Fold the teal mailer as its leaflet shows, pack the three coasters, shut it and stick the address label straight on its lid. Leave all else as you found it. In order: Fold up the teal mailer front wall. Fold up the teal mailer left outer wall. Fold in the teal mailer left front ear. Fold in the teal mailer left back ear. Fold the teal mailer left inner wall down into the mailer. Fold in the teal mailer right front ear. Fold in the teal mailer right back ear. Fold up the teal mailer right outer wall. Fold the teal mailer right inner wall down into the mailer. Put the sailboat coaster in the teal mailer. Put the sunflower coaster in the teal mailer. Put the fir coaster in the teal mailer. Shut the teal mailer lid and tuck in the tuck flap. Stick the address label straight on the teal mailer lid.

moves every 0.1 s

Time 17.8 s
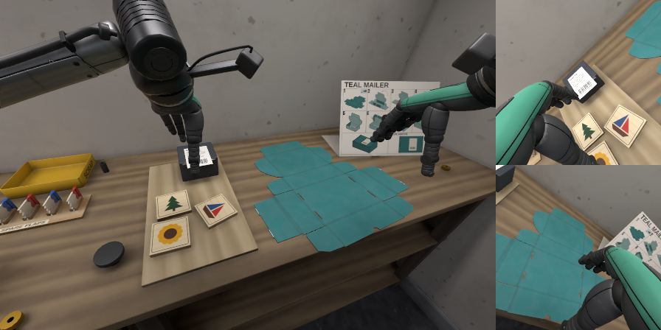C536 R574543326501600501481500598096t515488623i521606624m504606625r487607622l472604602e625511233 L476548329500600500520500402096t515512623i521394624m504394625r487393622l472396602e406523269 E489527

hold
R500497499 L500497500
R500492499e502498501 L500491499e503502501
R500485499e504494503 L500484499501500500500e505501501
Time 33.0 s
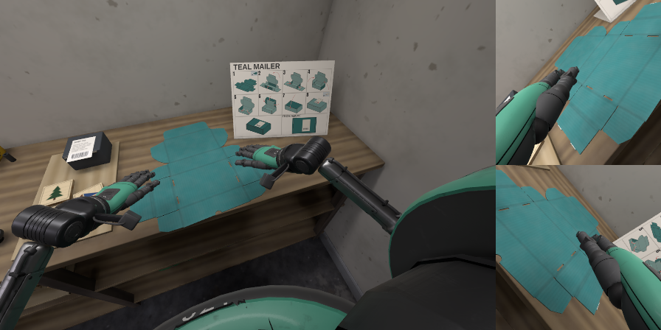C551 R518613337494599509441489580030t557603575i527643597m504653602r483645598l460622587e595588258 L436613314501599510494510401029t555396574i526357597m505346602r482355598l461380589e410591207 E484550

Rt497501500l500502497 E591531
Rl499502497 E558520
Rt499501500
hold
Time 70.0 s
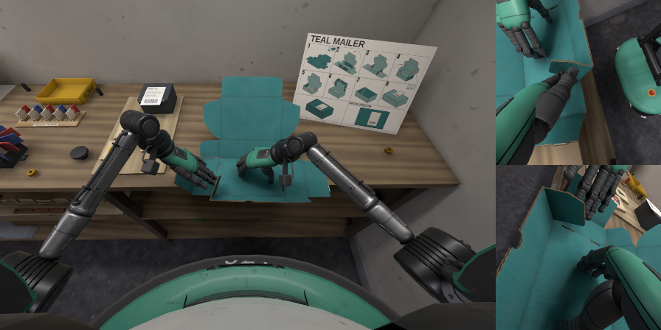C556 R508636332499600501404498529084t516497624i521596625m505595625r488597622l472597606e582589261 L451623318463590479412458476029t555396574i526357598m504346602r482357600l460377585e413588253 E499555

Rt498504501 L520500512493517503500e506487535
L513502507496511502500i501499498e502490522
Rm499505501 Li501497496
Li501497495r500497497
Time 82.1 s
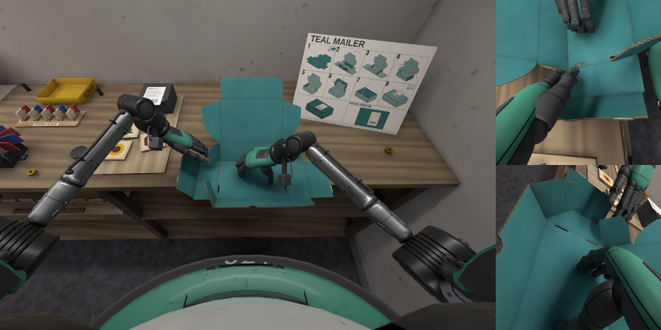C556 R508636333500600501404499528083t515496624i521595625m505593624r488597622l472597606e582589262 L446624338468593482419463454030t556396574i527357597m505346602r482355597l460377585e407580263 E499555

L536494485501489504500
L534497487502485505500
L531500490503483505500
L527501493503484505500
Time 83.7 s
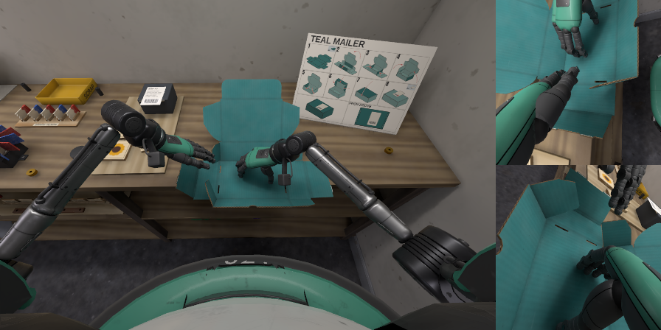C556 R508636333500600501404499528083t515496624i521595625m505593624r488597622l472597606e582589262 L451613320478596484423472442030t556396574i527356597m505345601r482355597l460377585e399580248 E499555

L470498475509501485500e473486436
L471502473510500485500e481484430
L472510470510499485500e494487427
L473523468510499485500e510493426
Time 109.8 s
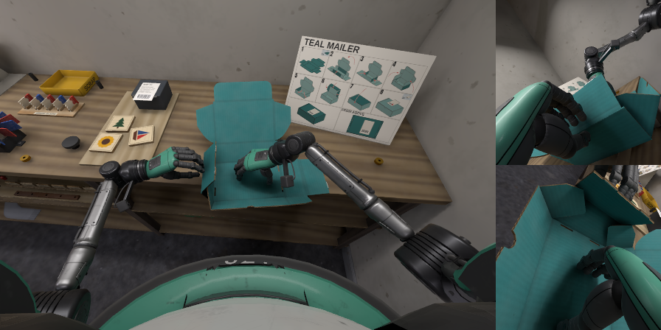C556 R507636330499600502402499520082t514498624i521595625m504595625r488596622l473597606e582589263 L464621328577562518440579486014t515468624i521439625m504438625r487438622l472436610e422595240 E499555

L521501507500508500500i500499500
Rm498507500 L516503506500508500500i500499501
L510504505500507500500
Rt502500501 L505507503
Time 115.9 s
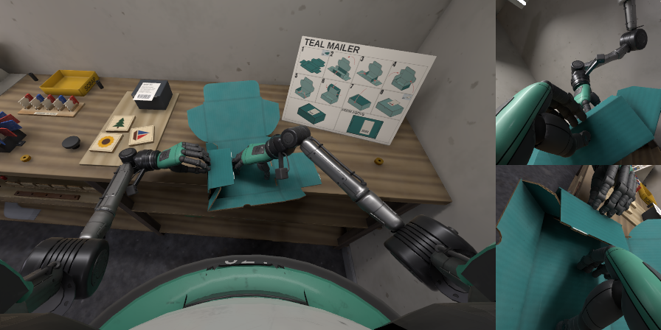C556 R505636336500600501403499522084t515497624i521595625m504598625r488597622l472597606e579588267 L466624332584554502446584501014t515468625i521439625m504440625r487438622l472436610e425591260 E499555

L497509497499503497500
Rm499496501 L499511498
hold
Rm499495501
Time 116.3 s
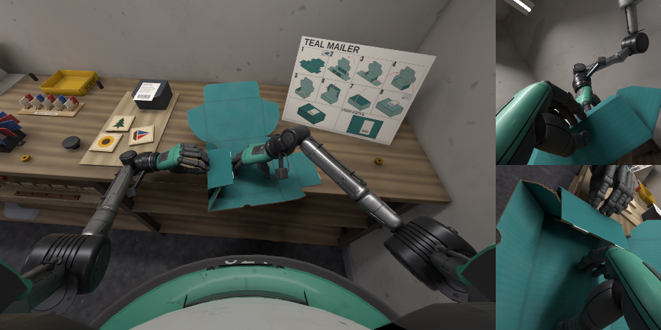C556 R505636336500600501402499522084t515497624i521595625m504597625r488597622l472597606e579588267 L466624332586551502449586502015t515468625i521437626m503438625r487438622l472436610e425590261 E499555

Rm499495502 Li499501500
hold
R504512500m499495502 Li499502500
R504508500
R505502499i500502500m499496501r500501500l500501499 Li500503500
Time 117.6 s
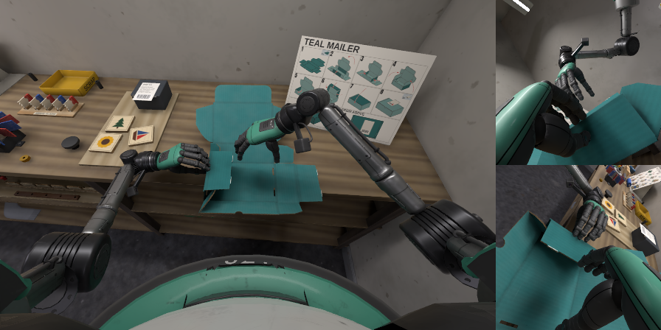C556 R509610333500600501401500513091t515494624i521600625m504600625r487600622l473597606e585582271 L466624332586551501449586503015t515468625i522437626m507438626r487438622l472436610e425590261 E499555

Li499505498
Li499506498
Lm498520489
L499509497
R501498501499502500500
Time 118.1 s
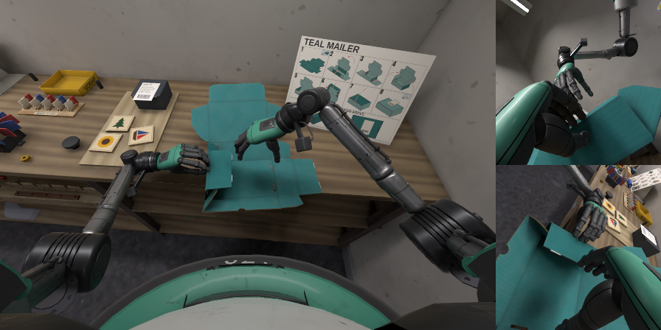C556 R509610333500600500401500513091t515494624i521600625m504600625r487600622l473597606e585582272 L466624331586552500448586503015t514468625i521437625m501439624r487438622l472436610e425590262 E499555

R507492501496508502500
R512486501492514504500 Li500506499
R515485501491517505500e507503490 Li500507499m505519491
R515486501491516505500 Lt501500499
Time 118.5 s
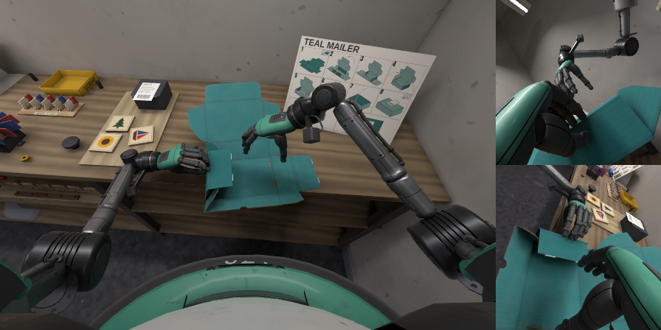C556 R514604333493599491405497532091t515494624i521600625m504600625r487600622l473597606e587582269 L466624332586552500448585503015t516468625i521437626m504438625r487438622l472436610e425590262 E499555

R514488501491516505500 Li500507498
R514488501490516504500 L499508498
R514490501490517504500 Lt499500500
R513491502491516505500 Li499508498
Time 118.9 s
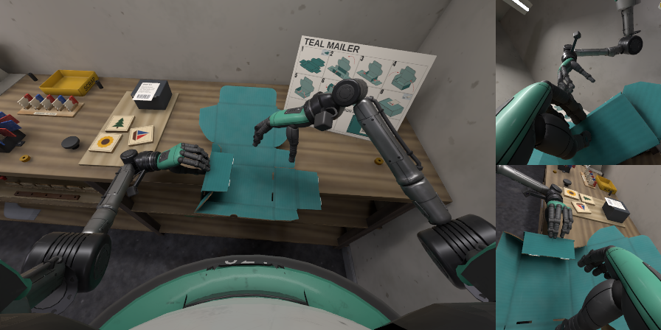C556 R520599332483597481415496553091t515494624i521600625m504600625r487600622l473597606e590583265 L466624332586552500448586503016t516469624i522438626m509438625r487438622l472436610e425590262 E499555

R512493502491516505500
R512493502491516504500 Lt498499500
R512494502491516504500 Li499508497
R512495503491516505500
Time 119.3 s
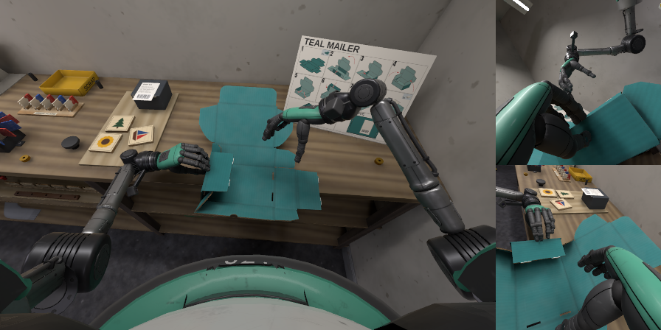C556 R524596332472592474430498571091t515494624i521600625m504600625r487600622l473597606e593583261 L466624332586552500448585503016t516469624i522438626m509438625r487438622l472436610e425590261 E499555

R512496504491516505500
R511496504491516504500
R511497504491516504500 Lt497499500i498508497m496520489
R510498505491517505500
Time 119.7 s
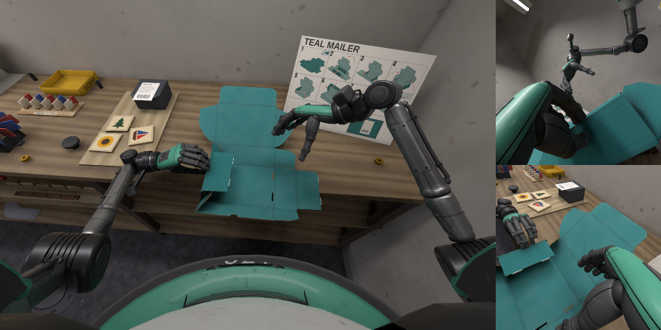C556 R529594334459586471448504585091t515494624i521600625m504600625r487600622l473597606e594584258 L466624331585552500448585503015t514468624i520438625m507438625r487438622l472436610e425590261 E499555

R510499505491517505500 Lt498499500
R509499506491516505500 Li500509498
R509500507491516504500
R508500507491516504500 Lt501499500
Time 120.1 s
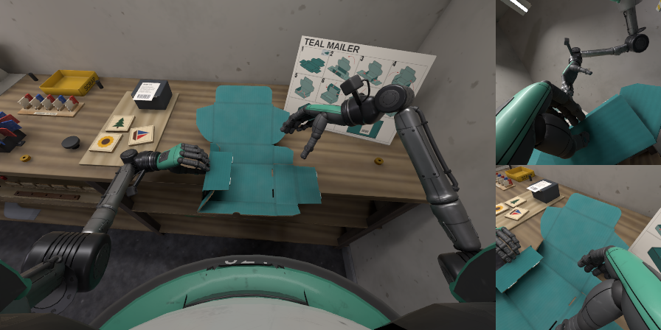C556 R533594336446580472469512594091t515494624i521600625m504600625r487600622l473597606e595585254 L466624331585552499448585504015t513468624i520438625m504439625r487438622l472436610e425590262 E499555

R508500507491516505500
R507500507491516505500 Lt501498500
R507501508491516505500e494505495 Lt502498500m501520490
R506502508491516505500 Li501510497
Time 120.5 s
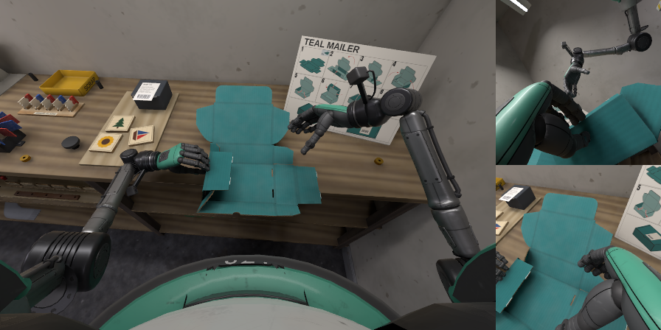C556 R535593338435572476490523597091t515494624i521600625m504600625r487600622l473597606e594587252 L466624332585552500448585503015t516468625i520438626m508439625r487438622l472436610e425590262 E499555

R505502509490515505500
R505504511490514507500 Lm495520490
R507509518490511510500
R509517527490509513500
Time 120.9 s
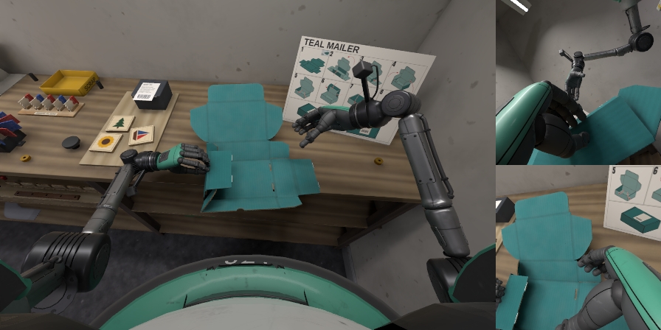C556 R538595344423560480504536593091t515494624i521600625m504600625r487600622l473597606e591588253 L466624331585552500448585503014t512468624i521440625m500439625r487438622l472436610e425590262 E499555

R511525537490507514500 Lm503519490
R511531542490507514500 Lt504498500
R511534543491508514500
R511533541491508514500 Lt504498500i500508498
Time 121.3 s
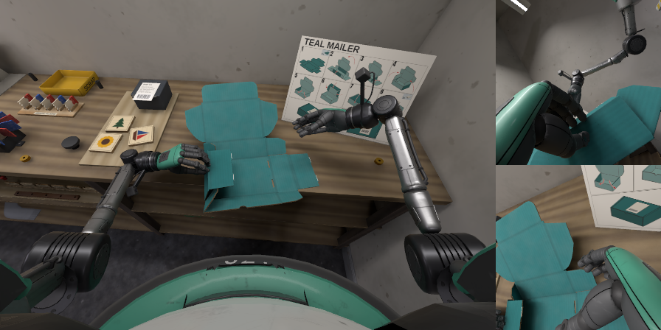C556 R542607360410539481504550587091t515494624i521600625m504600625r487600622l473597606e584588261 L466624331585552499448585503014t513468624i521439625m501439626r487438622l472436610e425590262 E499555

R510530536490508514500 Lm504519489
R506523528491508513500 Li500507498
R500515518493507510500 Lt504498500
R489508509495505506500 Li499507497
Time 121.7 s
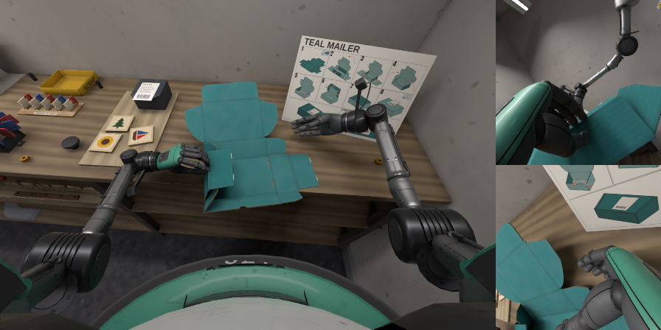C556 R543614369403521486502560580091t515494624i521600625m504600625r487600622l473597606e579585272 L466625331585552500448585503014t515467625i522439626m503438626r487438622l472436610e425590261 E499555

R472503505
R456501504499501501500 Lm502520488
R447500502 Lt503499499i499507498
R452497497502500500500e486508493 Li499507498
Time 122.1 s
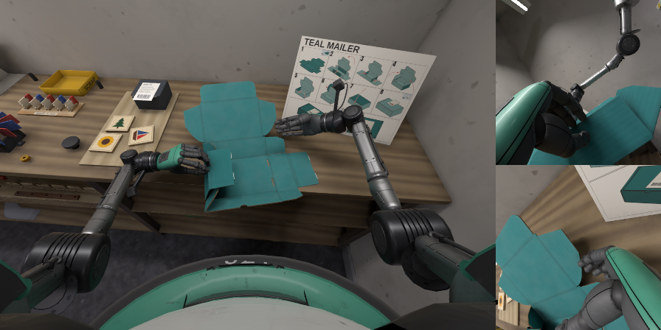C556 R526615370403519487502561579091t515494624i521600625m504600625r487600622l473597606e572587272 L466625331585552500448585503014t515468624i521439625m499439625r487438622l472436610e425590262 E499555

R472490490506500499500e497511483
R491485484509500500500m500501500e505512476 Lt503499500
R499484481511500500500 Li499506498
R500485480512500500500
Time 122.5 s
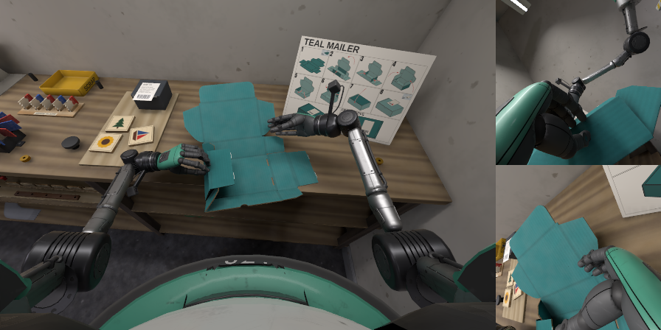C556 R521609364403522490502550587091t515494624i521600625m504600625r487600622l473597606e572591264 L466625331585552500448585503014t516468624i520439625m500439625r487438622l472436610e425590262 E499555

R499488479513500500500
R499490478514500500500
R499491477514500500500 Lt502499501i500506499
R499493480512500500500 Lm506519488
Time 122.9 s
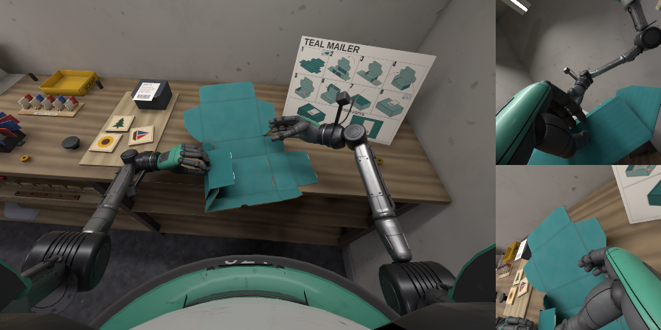C556 R521605354403524495503532595092t515494624i521600625m504600625r487600622l473597606e573596251 L466625331585552500448585503013t516467624i520439625m500439625r487438622l472436610e425590262 E499555

R499496489 Lt501500501i501505499
R499499497502499501500
Lt497500500
R499501501500500500500 Lt495500500m494521487
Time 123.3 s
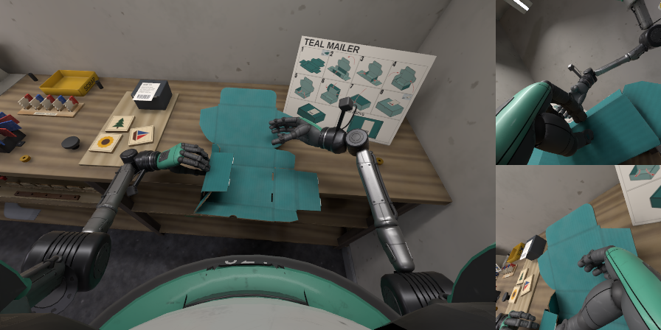C556 R521604352403523495502528596092t515494624i521600625m504600625r487600622l473597606e573596247 L466624332585552499448585502015t520468625i522439625m511437626r487438622l472436610e425589262 E499555

Lt494500499m494521486
Lt494500499m494522486
Lt494500500i498505499
Lt495500500m496522486
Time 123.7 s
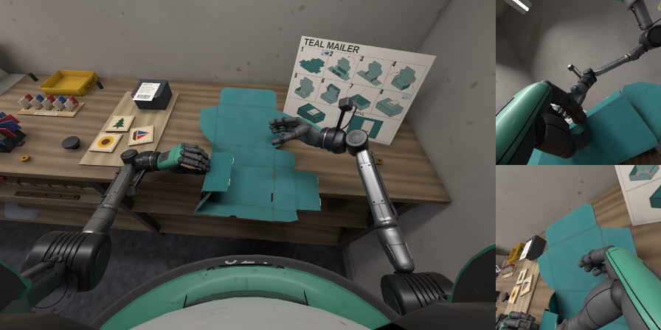C556 R521604352403524496503528596092t515494624i521600625m504600625r487600622l473597606e573597247 L466624331585552499448585503015t516468624i521438625m509437626r487438622l472436610e425590262 E499555

R499502502
hold
Li500506498m502522486
Lt499500500
Lt500501500
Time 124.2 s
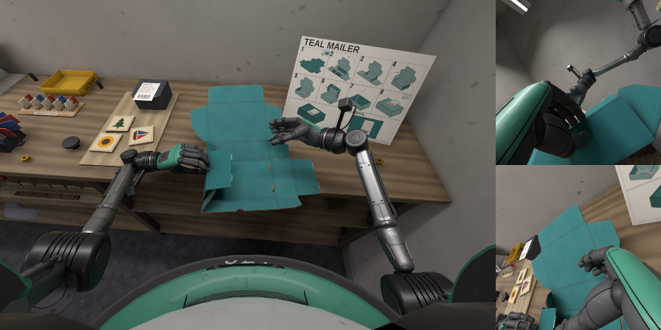C556 R521604352403524496502528596092t515494624i521600625m504600625r487600622l473597606e573597247 L466624331585552499448585503015t513468624i519438625m502438625r487438622l472436610e425590262 E499555

R500501502 Lm503522487
R511501508495500500500 Li501507498
R524501515488500499500 Lt500501500
R531501520484500498500 Lt501500500
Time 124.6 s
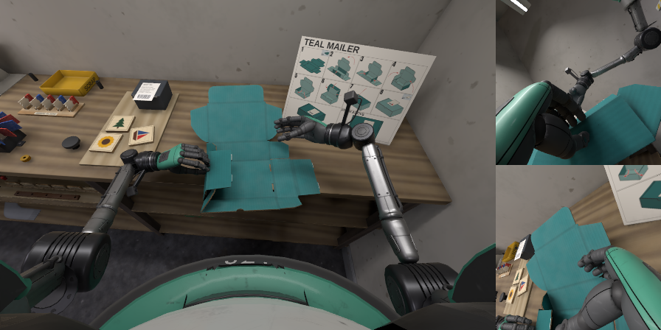C556 R527604356403524493503538592092t515494624i521600625m504600625r487600622l473597606e576595251 L466624331585552499448585503015t513468624i520438625m502438625r487438622l472436610e425590262 E499555

R530502522483501497500 Li501507498
R526503522483501497500 Lt501501500i501505498m503517491l500501500
R521503521483501497500 Lt502496499i501504499m502506498r500505500l500506500
R516504521483501498500 Lt501492498i500505499m501503499
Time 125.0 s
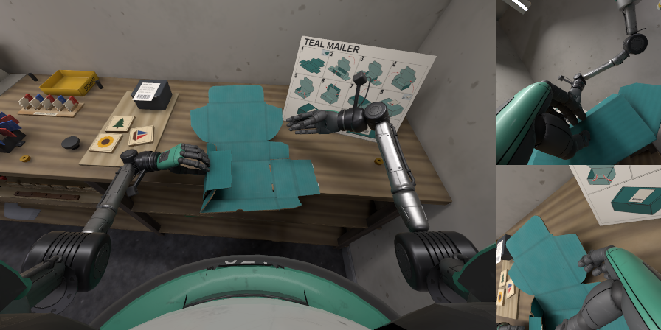C556 R538605363404524489505559581092t515494624i521600625m504600625r487600622l473597606e581589262 L466625331585552500448585503015t515467623i521437625m504437625r487439622l472439610e425590262 E499555

R513505522483501498500 Lt501489497i499507498
R509510522488501498500
R505516522494501497500 Lt500507502i500503499m500503499r501500499l500496500
R502526522 Lt499510503l500494500
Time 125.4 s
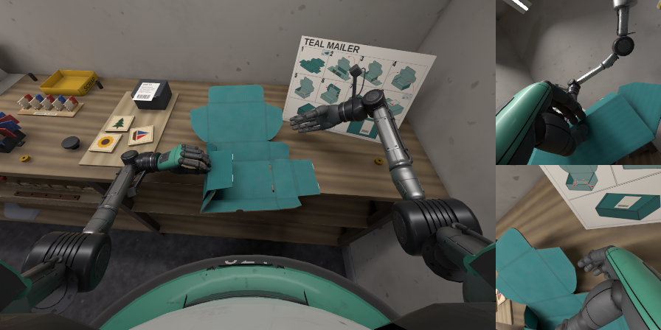C556 R541610372404525486508570571092t515494624i521600625m504600625r487600622l473597606e580582275 L466625331585552500448585503012t516462623i521435626m504435626r487437623l472439610e425590261 E499555

R500533522500501498500 Lt499509503r501500498
R499527515 Li500505499m501506498
R499513506 Li500506499m501507498
Li500507499m501508498r500502499
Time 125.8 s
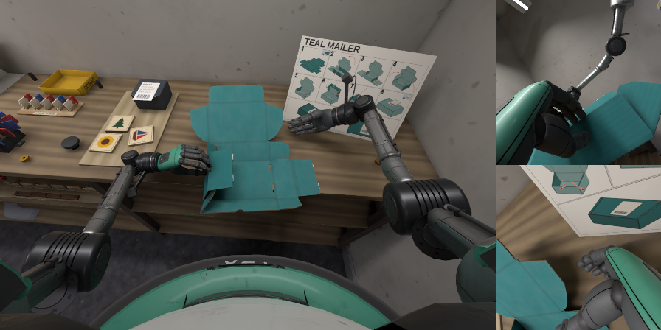C556 R541619377404526487509570571092t515494624i521600625m504600625r487600622l473597606e576577282 L466625331585552500448585502019t515468625i521434626m504434627r488437621l472436610e425590261 E499555

Li500508499m501509498
Li500509498m501510497
Li500509498m501510496r500501500
Li500509498m501511496r500500501
R500499500 Li500510497m501511495
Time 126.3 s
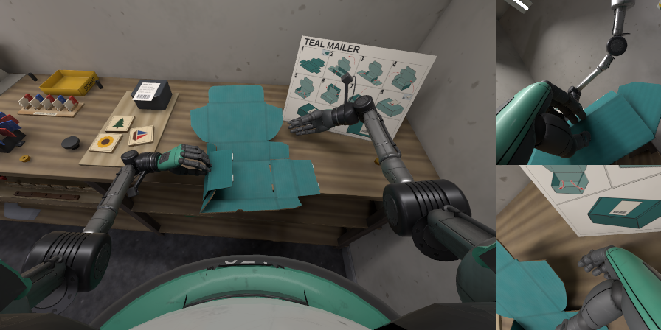C556 R541619377404526487509570571092t515494624i521600625m504600625r487600622l473597606e576578282 L466625331585552500448585502018t515468625i521436626m504435627r488439621l472436610e425590261 E499555

Lm501512495
Lr500499501
Li499510497m500513494
Li499510497r499498501
R491500501 Lm501513494r500499500
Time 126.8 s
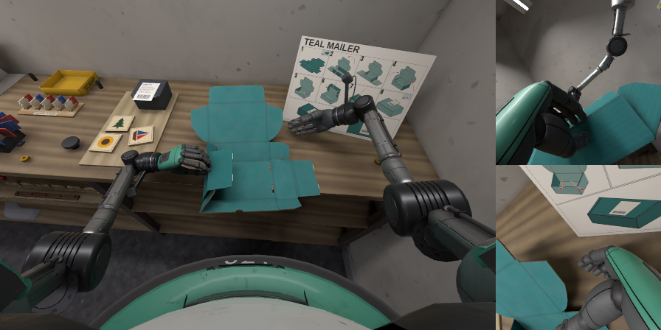C556 R541619377404526487509570571092t515494624i521600625m504600625r487600622l472597606e576578282 L466625331585552500448585503017t515468625i521437626m503436627r487438622l472436610e425590262 E499555

R471500503499499501500 Li499511497m501514494
R454500503499499502500 Lm501514493
R450498501499499502500 Lr500501500
R456498498499499502500 Li500511496m501515492
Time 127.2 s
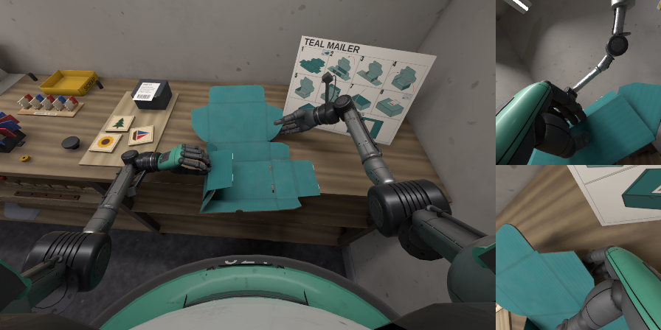C556 R524618377404524485506571571092t515494624i521600625m504600625r487600622l473597606e570579282 L466625331585552499448585503017t515469625i521437626m504436626r488438622l472436610e425590262 E499555

R465497496499498502500 Lt501499500
R475496493501498502500
R485493489503498502500e505510487 Li500511496m501516492
R492490485506498502500e513512481 Lt500498499
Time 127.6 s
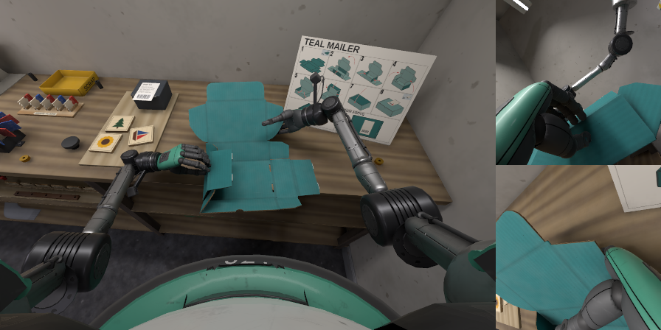C556 R516616374404521484503569573092t515494624i521600625m504600625r487600622l473597606e568582280 L466625331585552500448585503017t515469625i521438625m504436626r488438622l472436610e425590261 E499555

R497485480509498503500e515515476 Li499512496m501516491
R498482478512498503500
R499484478515498502500i501500501 Lt500497499m501517491
R499486480517498502500
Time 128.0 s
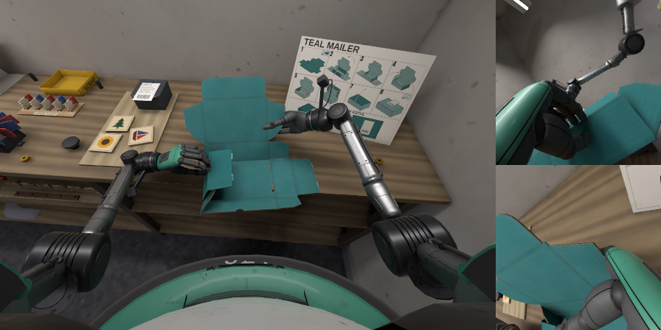C556 R516609366404522485499554584092t515494624i521601625m504600625r487600622l473597606e573588269 L466625331585552500448585502017t515469624i521438625m504437626r488438622l472436610e425590262 E499555

R500489480519498502500
R501490479519498502500i500499500 Lt500496500m501517491
R501491477519499501500
R500492480516500501500 Lm501518490
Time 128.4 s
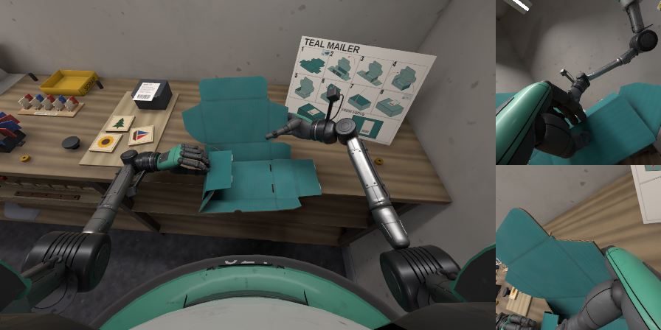C556 R516605357404524489497530595091t515493624i522600626m504600625r487600622l472597606e575593256 L466625331585552499448585503016t515468625i521438625m504437626r488438622l472436610e425590262 E499555

R499495489509500501500 Li499512497
R499498497503500501500i499500500 Lm500518490
hold
Lt500496499
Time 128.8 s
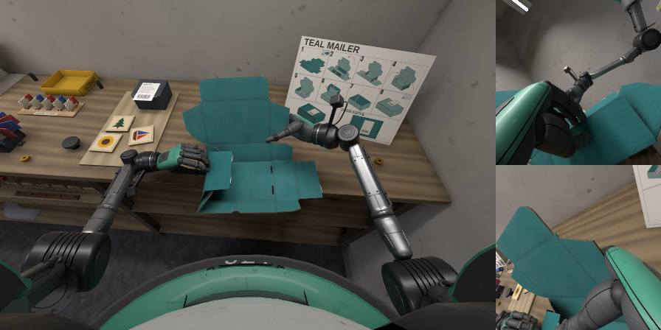C556 R517604355403523491497525597092t515493624i521600626m504600625r487600622l472597606e575595252 L466625331585552499448585503016t514469625i520439625m504437626r488438622l472436610e425590262 E499555

R499501499501500500500
R501502493503501500500i500500499 Li500511497m501518490
R503503487505502500500
R504503484506502500500
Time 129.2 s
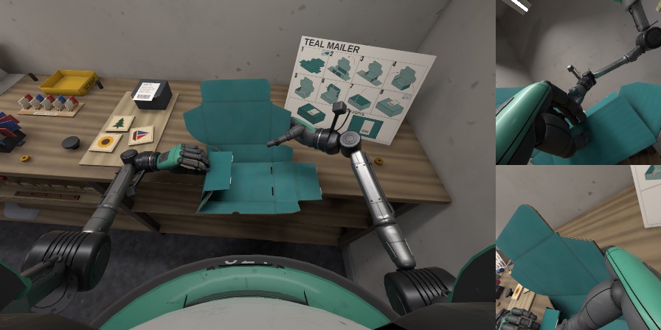C556 R518605351403524493498520598091t515493624i521600625m504600625r487600622l472597606e575596248 L466625331585552499448585503016t515469625i521439625m505437626r488438622l472436610e425589262 E499555

R503503484507502500500 Lt501495499i500510497m500519489
R503504484508501500500
R502504487508501500500
R501502494i501499501
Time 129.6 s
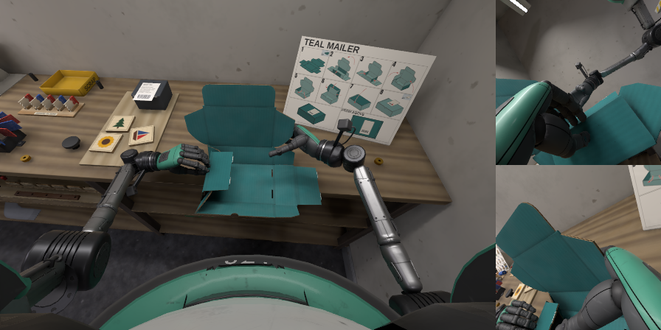C556 R519606345403524497500510600092t515493624i521601624m504600625r487600622l472597606e575597240 L466624331585552498448585504014t514468625i521440625m503438626r488438622l472436610e425589262 E499555

R500501499 Lm502519488
R500500501500500499500
Ri500497501 Li500508497m501520488
hold
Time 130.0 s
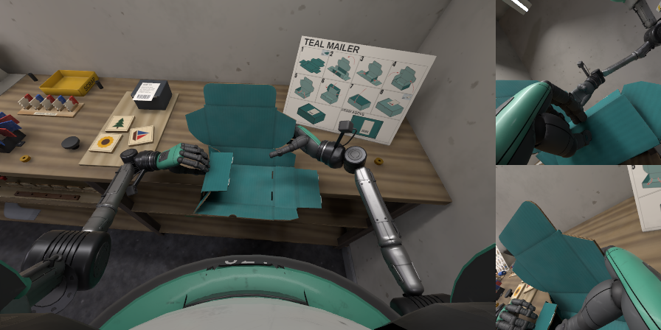C556 R519606345403524497500509600092t515493624i521600625m504600625r487600622l472597606e575597238 L465624331585552499448585503014t517468625i522440625m509437626r488438622l472436610e425589262 E499555

R498501501 Li499508498
Lt498496499i498507499
hold
R497501500500500500500i499499501 Lt498497499i498506499
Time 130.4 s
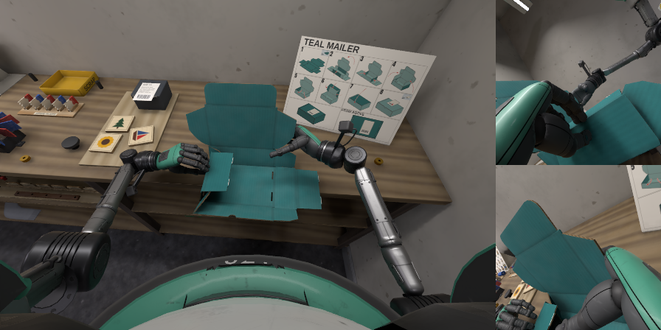C556 R519606345403524498500509600091t515493624i521600625m504600625r487600622l472598606e575597238 L465624332585552500448585502013t517467624i522440625m509438626r488438622l472436610e424589262 E499555

R497502496501501500500 L500509498500498501500m496521487
R498502491502503500500 L501509498500496501500t497497499
R498503488502504500500i500498500 L501509499500494501500i498505499
R498503489502504500500i500496500 L501510499498494502500t499498499i499504499r500499500
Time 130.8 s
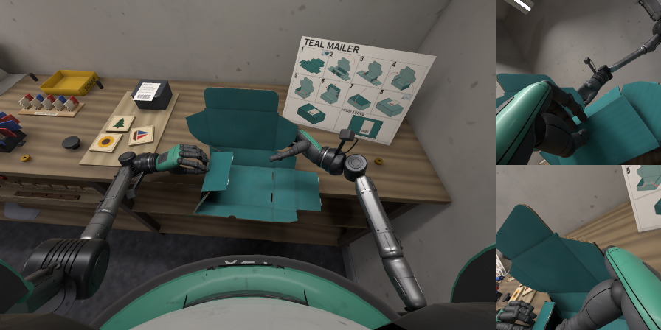C556 R520607342403524503505506600092t515493624i521602626m504600625r487600622l472598606e574598234 L465625331585552504448585501004t514465624i522438626m503453616r487439622l472435610e425591259 E499555

R497503489503504500500i500496500 L502509500498494502500t501502500i498505498m503509495
R497503489502503499500i500497499 L503507501499494501500t501503501m499490507
R498502493501502499500 Lm499487509
R498501497i499499498l500502499 Lm499488508
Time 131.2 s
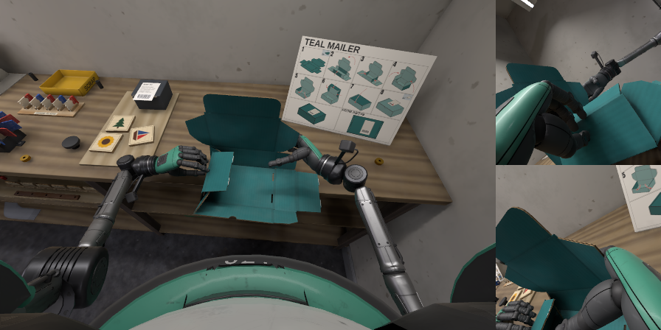C556 R520607338403524508509503600091t515494624i521599625m504600625r487600622l472598606e573598227 L465625331585552506448586498012t515468624i521436626m503446622r487438622l472435610e425592256 E499555

Ri499500499l500503499 Li497510498m501490505
Rl500502499 Li498510498
Li499511498
Li499511497m500495502
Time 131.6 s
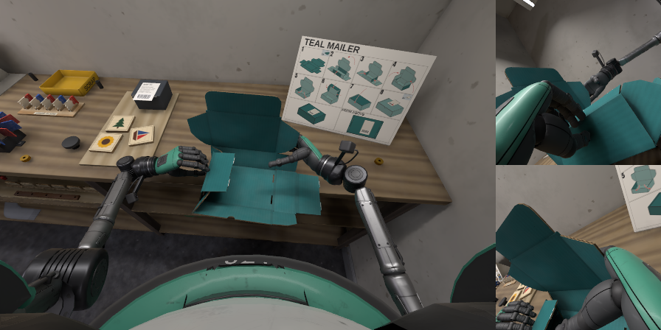C556 R520607338403524508509503600092t515494624i520600624m504601625r487600622l472600604e573598226 L465625331585552507448586498014t515468624i520436626m504441624r487438622l472435610e425592255 E499555

R501502505501497498500t500498500i501501502m500502500r500502500l500501499
R506505512502493494500 Li500512496m500495502
R509509515503490491500t500497499i501498502m500503500r500504500l500503498 Li500513496m500494502
R509511511504489489500i500499500
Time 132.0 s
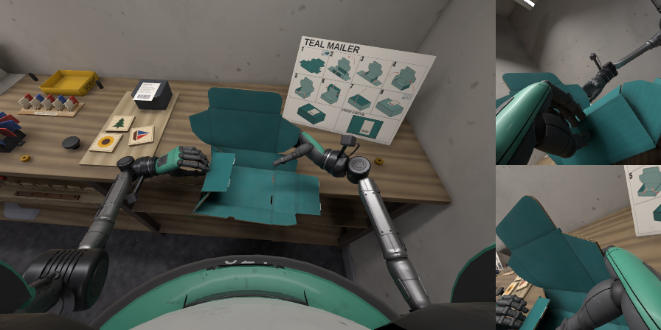C556 R523610342405532500500499600096t515491624i521601626m504603625r487603622l472602603e576597233 L465625331585552508448585497015t515468624i520436626m504441624r487438622l472435610e425592255 E499555

R508513505506489488500 Li500514496m499493503
R507516502508489487500i500502499m500501500 Li500514495
R506518500509490486500i500502500 Li500515495
R506519499509490486500 Lm499493503
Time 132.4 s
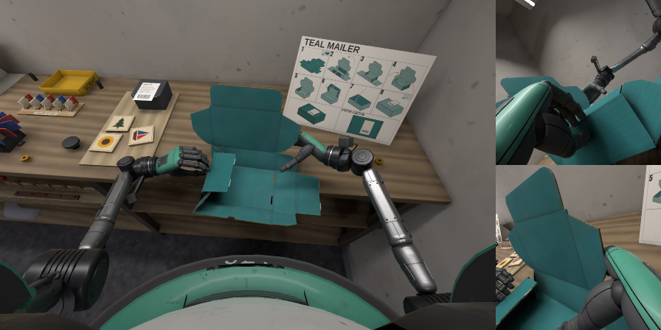C556 R526617342413549491484489598096t515490623i521604625m504604625r487604622l472603603e580596239 L465625331585552508448585497015t515468624i520436626m504440624r487438622l472435610e425592255 E499555

R505522498509490487500t500501501i500500501m500499500r500499500l500499501 Li500515495
R504523499508490487500 Li500516494
R504525498507490486500 Lm500493503
R503526497506491485500 Li500517494m500492503
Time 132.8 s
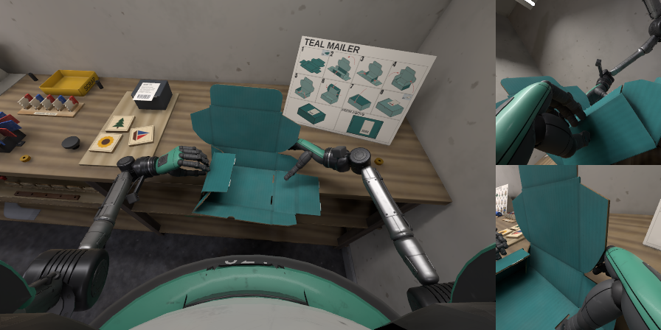C556 R528627340426566486467483593096t515491624i521602625m504603625r487604622l473602603e583594242 L465625331585552508448585497015t515468624i521436626m504440625r487438622l472435610e425592255 E499555

R502523496508494487500t500498500i500502500m500501500r500502500l499501499
R501517497512497490500i500503499
R500512497515499494500r500501500 Li499518493
R500507498518500496500l500499501 Lm500493503
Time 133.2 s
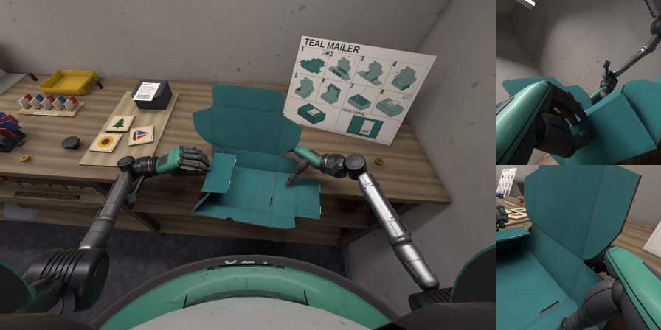C556 R529633340435576495461472588096t518488623i521605624m504604625r487605622l472603603e583595240 L466625331585552508448586497015t515468624i522436626m504438625r487438622l472435610e425592255 E499555

R500505498515500497500l501498501 Li498519493
R499507497t495502501l501499501
Rt492503501l500501499
R497508498t490503501 Li499519493m500493503
